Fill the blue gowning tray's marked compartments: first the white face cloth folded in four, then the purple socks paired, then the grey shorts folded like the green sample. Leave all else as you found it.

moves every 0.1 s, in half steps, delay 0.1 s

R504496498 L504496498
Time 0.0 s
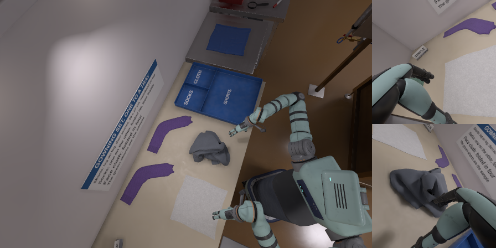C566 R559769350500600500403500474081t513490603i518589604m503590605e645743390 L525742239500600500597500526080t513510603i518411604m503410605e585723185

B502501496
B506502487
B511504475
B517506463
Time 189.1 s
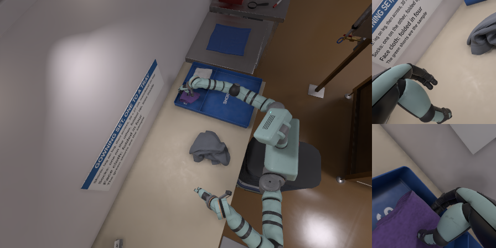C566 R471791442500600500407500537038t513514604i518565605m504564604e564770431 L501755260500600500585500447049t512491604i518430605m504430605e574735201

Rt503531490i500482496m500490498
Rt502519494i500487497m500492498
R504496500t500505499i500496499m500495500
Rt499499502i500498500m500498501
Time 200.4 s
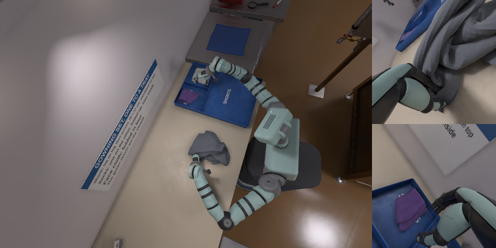C566 R505753438500600500401500517049t512509604i518570605m503571605e582757447 L492797313500600500511500401003t512472605i519455606m503456605e529763227

Lt507457472i496527482m501514491
L501502497t507458473i496524484
Lm502513492
Li497525484m501514492
hold
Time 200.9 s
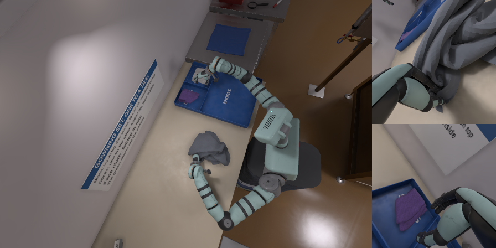C566 R505753438500600500401500517049t512509604i518570605m503571605e582757447 L492797312500600500511500401000t511469604i518457605m504456605e529763227

hold
R506496495500498500500 L502492495
R513494489500496500500 L500482491500498500500
R520492486500494500500 L500470487500496500500
R524490481500494500500 L501458484500494500500
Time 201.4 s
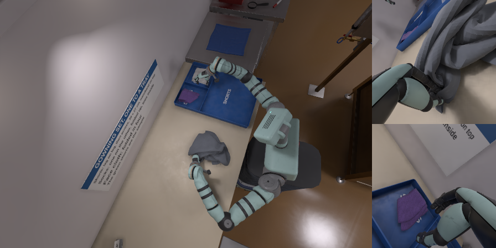C566 R507753436500600500401500514049t512509604i518570605m503571605e584757448 L491794311500600500512500401000t511469604i518457605m504456605e530761226

R526488481501492502500 L498454479503492501500
R528490480500488504500 L496454473505490502500
R529492477499488503500 L493454468505488502500
R528492480499488503500 L493454463505488502500
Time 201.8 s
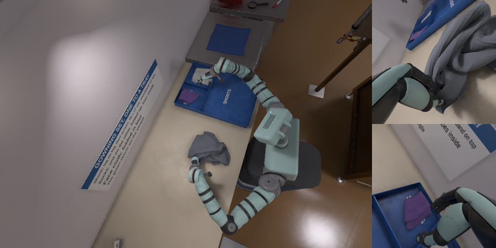C566 R513751431498600500400498507049t512509604i518570605m503571605e588757450 L490784305499600503520503402000t511468604i518457605m504456605e534756222

R528492480499488503500 L492456460505488502500i497526484
R530490479499488503500 L492458460505488502500
R527490478500488504500 L490458461507488501500
R528492480500488504500e506512504 L490458461507488501500m500515491
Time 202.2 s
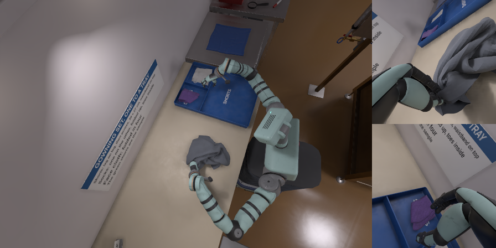C566 R519749427495600500400495497049t512509604i518570605m503571605e592757452 L488775297497600508529508405000t511469604i518457605m504456605e539752216

R528494480499488503500 L491458462505488502500
R527492478499488503500 L493456468505488502500
R527490478499488503500 L495454476505488502500
R529490477497488504500 L497452479506488504500
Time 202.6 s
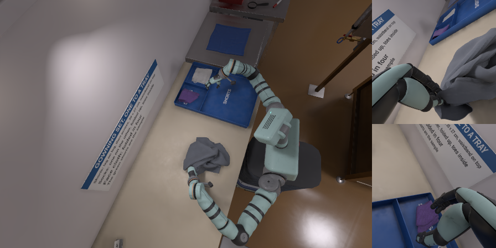C566 R524748422492600500401492488049t512509604i518570605m503571605e595758453 L485766290495599512537513408000t511469604i518457605m504456605e543749213

R529490477498488505500 L498450483507486505500
R528490475498488505500 L498450487507484505500
R528490475497486504500 L499448489509484505500
R526490476497486504500 L498446487509482505500
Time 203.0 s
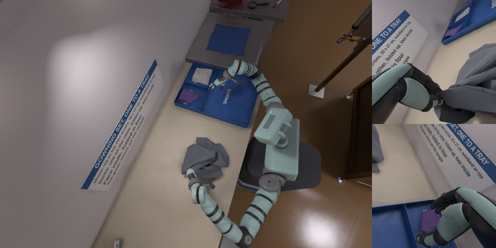C566 R530747417488599497403488479049t512509604i518570605m503571605e599758454 L484755287490598517547520414000t510468604i518457605m504456605e546745212

R527490473498488505500e498512501 L499446489507482505500
R527490473498488505500 L500446491508484507500
R527490473498488505500 L498444492510484506500
R527488473498488505500 L499442494509484505500
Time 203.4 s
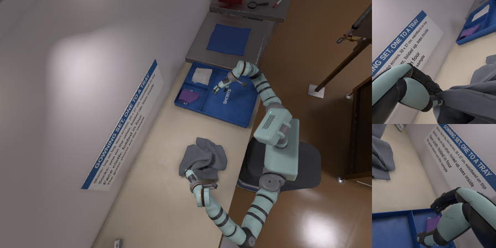C566 R535745411484599495406483470049t512509604i518570605m503571605e600759455 L483743285483596522557527422000t510468604i518458605m504456605e548743211

R524490473497488504500 L500446496507486505500
R522490476497490504500 L501450497507488505500
R516492483499492503500 L501460497504488505500
R514494487499494503500 L502470499504492503500
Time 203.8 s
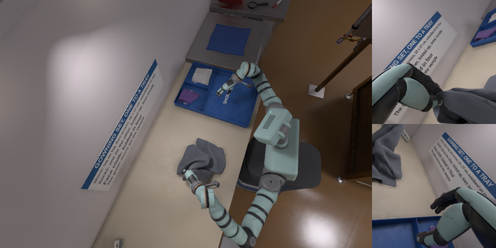C566 R539743405481598493409480463049t512509604i518570605m503571605e601759455 L483733284478594524563533430000t510468604i518458605m504456605e547741212

R509496491 L502482499504496503500
R504498498500498500500
hold
R502496499 L503496501
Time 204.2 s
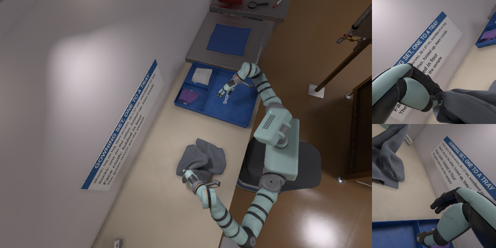C566 R540743404481598492410479462049t512509604i518570605m503571605e601759455 L483731284476594525564535431000t510468604i518458605m504456605e547740212

hold
hold
hold
hold
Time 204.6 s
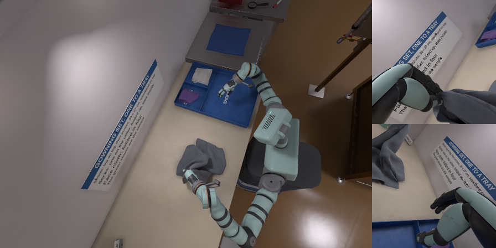C566 R540743404481598492410479462049t512509604i518570605m503571605e601759455 L483731284476594525564535431000t510468604i518458605m504456605e547740212

hold
hold
hold
hold
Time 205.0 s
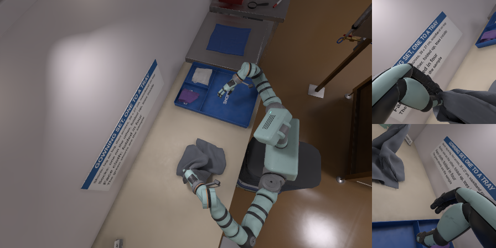C566 R540743404481598492410479462049t512509604i518570605m503571605e601759455 L483731284476594525564535431000t510468604i518458605m504456605e547740212

hold
hold
hold
hold
L509492509
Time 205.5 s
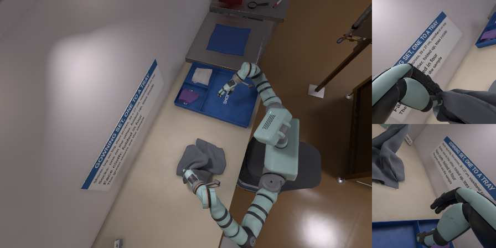C566 R540743404481598492410479462049t512509604i518570605m503571605e601759455 L483731284476594525564535431000t510468604i518458605m504456605e547740212

L515488522504498503500
L519484531504496505500e496492506
L524480540505498506500
L526476545508498507500
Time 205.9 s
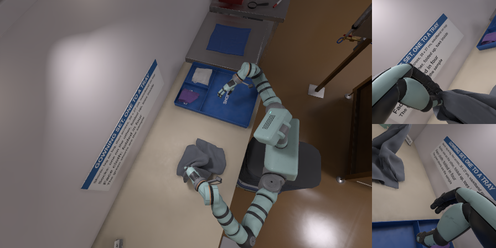C566 R540743404481598492410479462049t512509604i518570605m503571605e601759455 L485729290474593527564537433000t510468604i518458605m504456605e547739214

L529476550508496507500
L530476552508496507500
L532476551508498507500
L532476551508498507500
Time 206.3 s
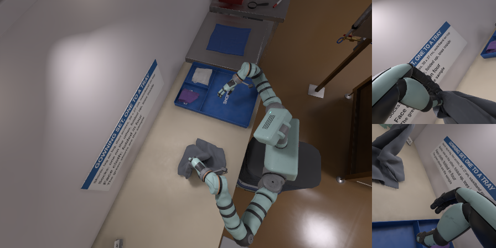C566 R540743404481598492410479462049t512509604i518570605m503571605e601759455 L491724301468589531564545437000t510468604i518458605m504456605e543737217

L530476552508496507500
L529476550508496507500
L531476550508498507500
L529476546506498508500
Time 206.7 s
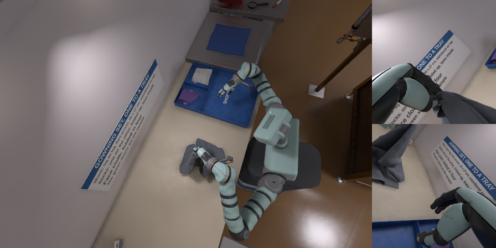C566 R540743404481598492410479462049t512509604i518570605m503571605e601759455 L497720313462586535563551441000t509468604i518458605m504456605e539734223

L525478541505498506500
L521484534506498504500
L517488525504498505500
L510490511
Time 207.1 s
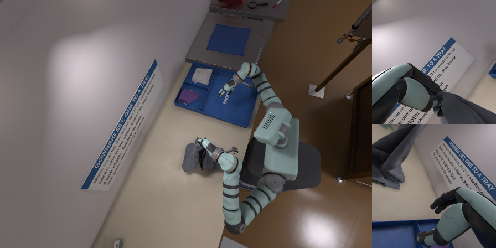C566 R540743404481598492410479462049t512509604i518570605m503571605e601759455 L502716322458583538562556445000t509468604i518458605m504456605e535732229

hold
L503496496502500499500
hold
L502498499
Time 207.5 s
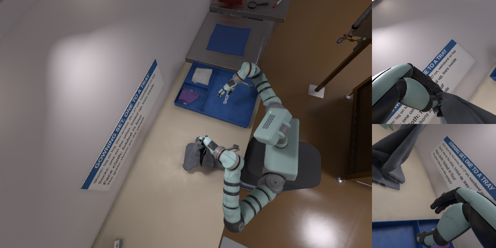C566 R540743404481598492410479462049t512509604i518570605m503571605e601759455 L502716323458582538561557445000t509468604i518458605m504456605e535731229

hold
R504494498 L504492498
R505484497e519478502 L505482497501500502500e503488501
R506474499e535458503 L508472498e506478499
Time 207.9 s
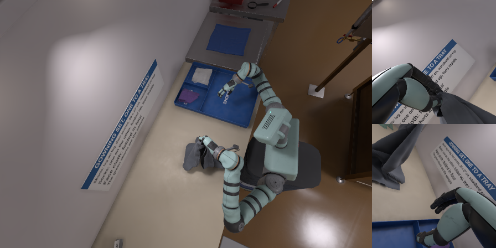C566 R540743404481598492410480462049t512509604i518570605m503571605e603756455 L502715323458582538561557445000t509468604i518458605m504456605e536730229

R508466498e533452499 L512464497e509468500
R505462497499500503500e528450498 L507462497e509466500
R504454498e527444496 L504454498e513458500
R502452499e520442495 L502450499e509458505
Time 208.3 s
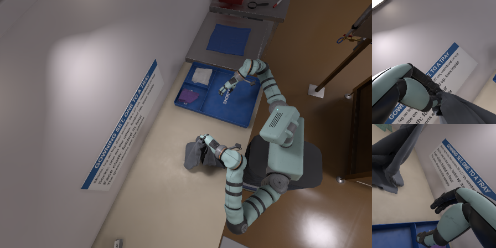C566 R541734404480598492410478462049t512509604i518570605m503571605e611744455 L504707322457582538561558445000t509468604i518458605m504456605e539722229

R502448499e514442493 L502448499501500502500e509456505
R502448499e514444493 L502448499e512454501
R504452498e513446494 L504450498e512454503
R504462498e509458496 L504460498e510462502
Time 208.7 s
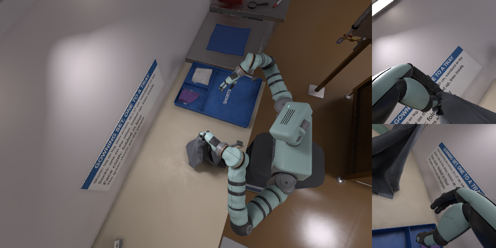C566 R541723404480598492410478462049t512509604i518570605m503571605e615730454 L504696322456581539560558445000t509468604i518458605m504456605e542711229

R502464499e506462495 L501464497e508466503
R500462500e506460495 L501460497e508464503
R502462499e506460495 L502462499e508462503
R504458498e506456495 L504458498e510458502
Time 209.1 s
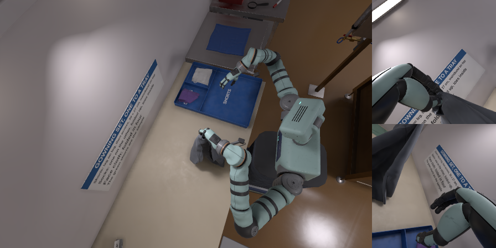C566 R541715404480598492410478462049t512509604i518570605m503571605e617721452 L504688322457581539560558445000t509468604i518458605m504456605e544703229

R504454498e505454493 L504454498e510456502
R502454499e504454494 L504454498e509456505
R502454499e504454494 L501454497e509458505
R502462499e504460494 L499460498e506464504
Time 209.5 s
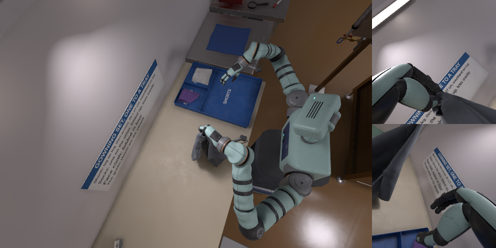C566 R541706404480598492410478462049t512509604i518570605m503571605e619710451 L504678322457581539560558445000t509468604i518458605m504456606e547693229

R501460497e504460494 L502460499e504464505
R501454497e504454494 L502454499e507458505
R502456499e502458495 L504456498e507460505
R502464499e502466495 L504462498e504466505
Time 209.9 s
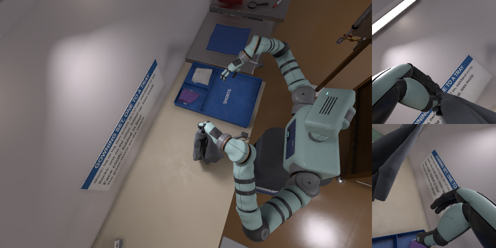C566 R541697404480598492410478462049t512509604i518570605m503571605e620701450 L503670323457581539560558445000t509468604i518458605m504456606e548684230

R502464499e502462495 L501462497e504464505
R502458499e502456495 L501458497e506460504
R502458499e502458495 L502456499e505460506
R502460499e500462496 L502460499e503466505
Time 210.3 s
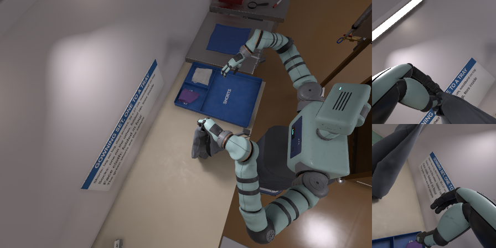C566 R541689404480598492410478462049t512509604i518570605m503571605e622691449 L503661323457581539560558445000t509468604i518458605m504456606e550676230

R502460499e500460496 L502460499499500498500e503464505
R502460499e502458495 L501458497e504462503
R502458499e500456496 L503456496e504462503
R501456497e500454496 L504456498e504460503
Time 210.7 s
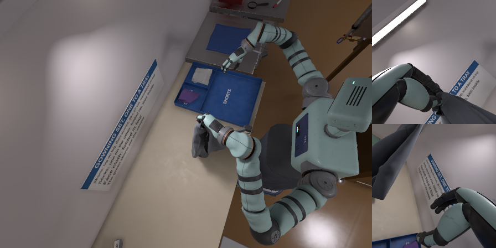C566 R541680404480598492410478462049t512509604i518570605m503571605e622682448 L503653323457582538561557445000t509468604i518458605m504456606e551667231

R501458497499500498500e500454496 L502458499e502460504
R502460499e503454496 L501458497e502462504
R502464499e504460498 L501462497e501466502
R502468499e504464498 L502470499e500468500
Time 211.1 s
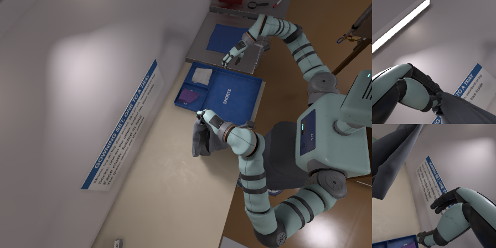C566 R540672404481598491410479462049t512509604i518570605m503571605e623672448 L503644323457582538561557445000t509468604i518458605m504456606e551659231

R502476499e502472499 L502476499e500476500
R504486498e502482499 L502484499
hold
hold
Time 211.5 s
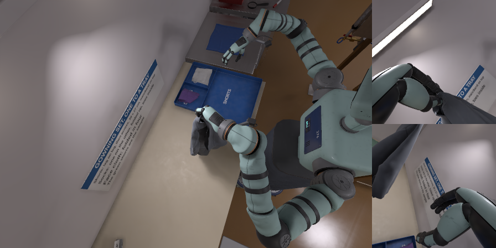C566 R540668404481598491410479462049t512509604i518570605m503571605e624668448 L502641323457582538561557445000t509468604i518458605m504456606e552655231

hold
hold
hold
hold
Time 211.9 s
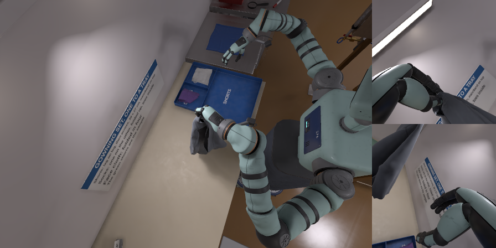C566 R540668404481598491410479462049t512509604i518570605m503571605e624668448 L502641323457582538561557445000t509468604i518458605m504456606e552655231

hold
hold
hold
hold
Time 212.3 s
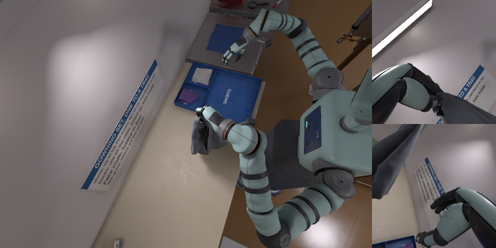C566 R540668404481598491410479462049t512509604i518570605m503571605e624668448 L502641323457582538561557445000t509468604i518458605m504456606e552655231

hold
hold
hold
hold
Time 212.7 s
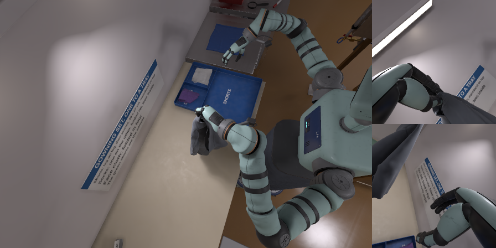C566 R540668404481598491410479462049t512509604i518570605m503571605e624668448 L502641323457582538561557445000t509468604i518458605m504456606e552655231

hold
hold
hold
hold
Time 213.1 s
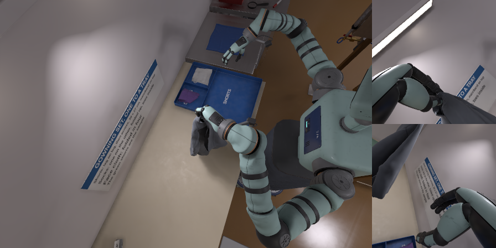C566 R540668404481598491410479462049t512509604i518570605m503571605e624668448 L502641323457582538561557445000t509468604i518458605m504456606e552655231

hold
hold
hold
hold
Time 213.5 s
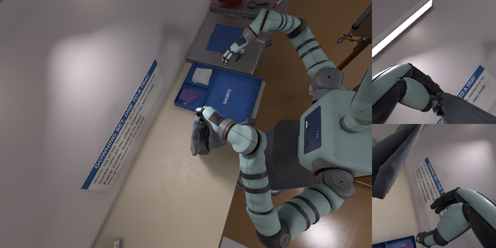C566 R540668404481598491410479462049t512509604i518570605m503571605e624668448 L502641323457582538561557445000t509468604i518458605m504456606e552655231

hold
hold
hold
hold
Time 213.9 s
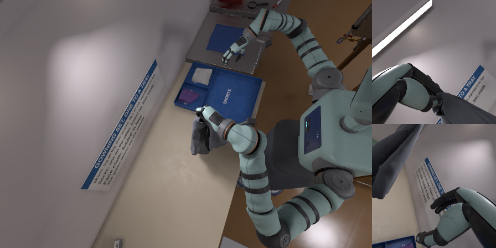C566 R540668404481598491410479462049t512509604i518570605m503571605e624668448 L502641323457582538561557445000t509468604i518458605m504456606e552655231

hold
hold
hold
hold
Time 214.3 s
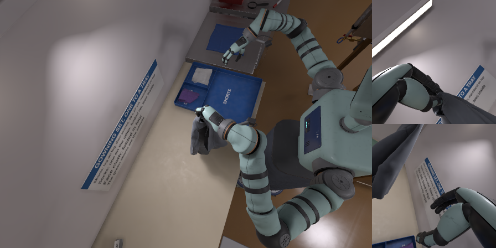C566 R540668404481598491410479462049t512509604i518570605m503571605e624668448 L502641323457582538561557445000t509468604i518458605m504456606e552655231

hold
hold
hold
hold
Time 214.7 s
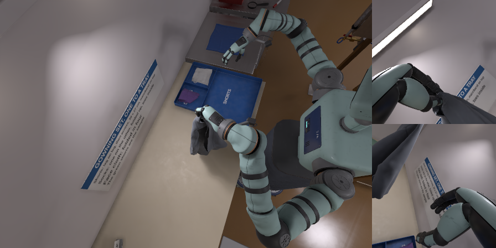C566 R540668404481598491410479462049t512509604i518570605m503571605e624668448 L502641323457582538561557445000t509468604i518458605m504456606e552655231

hold
hold
hold
hold
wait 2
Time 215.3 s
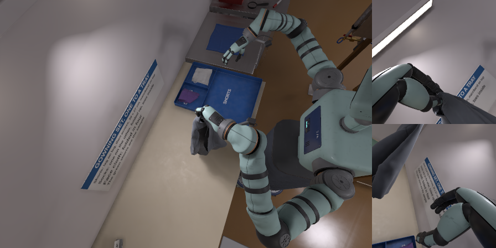C566 R540668404481598491410479462049t512509604i518570605m503571605e624668448 L502641323457582538561557445000t509468604i518458605m504456606e552655231

hold
hold
hold
hold
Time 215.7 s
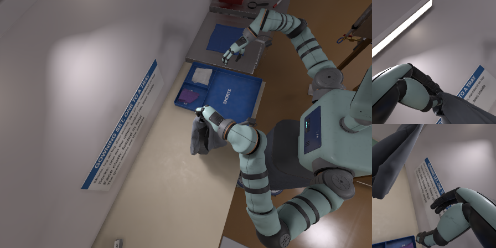C566 R540668404481598491410479462049t512509604i518570605m503571605e624668448 L502641323457582538561557445000t509468604i518458605m504456606e552655231

hold
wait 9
R504502500 L504496498500496500500
R505506502501498502500t500499500i500501500 L504496500500492500500
R508508503499496503500 L507494501500490500500
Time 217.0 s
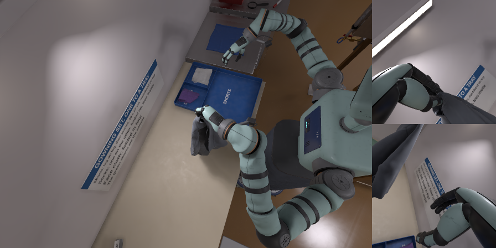C566 R540669405481598492410479462049t512509604i518570605m503571605e625668448 L502641323457582537562557446000t509468604i518458605m504456606e552655231

R512512505497496504500m500501500 L508494503500486500500
R512514507497496504500 L509494505500484500500
R512516507498496505500t500499500i500501500 L509494505500482500500
R512518507498496505500 L508494503500482500500
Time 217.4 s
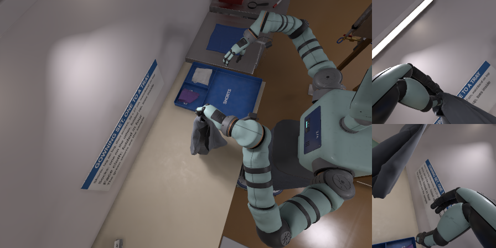C566 R542672406478597489412476459051t512508604i518571605m503571605e630671450 L503641324453582532568557453000t509468604i518458605m504455606e552652234

R512518507497496504500 L508494503500482500500i497526484
R512516505497496504500 L506494504500482500500
R512516505497496504500m500501500 L506494504500482500500
R512518507497494504500 L507494501501482502500
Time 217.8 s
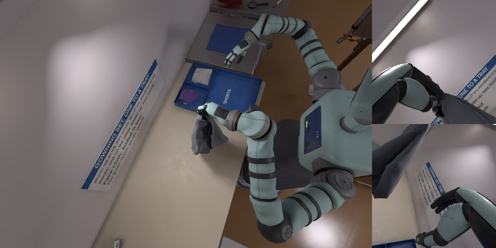C566 R544677408475596487414472457052t512507604i518572605m503571605e635674451 L504640325449582525574557463000t509468604i518458605m504455606e551648238

R512518507497494504500t501499500i500501500 L508494503501482502500
R512518505497496504500 L508494503500482500500
R512516505497496504500 L508494503500482500500
R512516507498496505500t500499500 L506494504500482500500
